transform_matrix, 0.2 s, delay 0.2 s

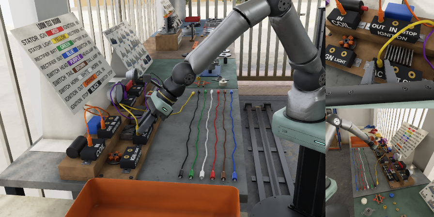R 683 -231 60, 59 -33 -74, -49 -87 0, 20. Base. Camera 1241 560 527, -59 -71 -39, -75 65 -5
matrix: 0.642 -0.488 0.591 0.683 -0.359 -0.873 -0.331 -0.231 0.677 0.000 -0.736 0.060; gripper: 0.020
base: 0.000 0.000 0.000

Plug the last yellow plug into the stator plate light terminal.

matrix: 0.647 -0.488 0.586 0.680 -0.362 -0.873 -0.327 -0.230 0.671 -0.001 -0.741 0.066; gripper: 0.025
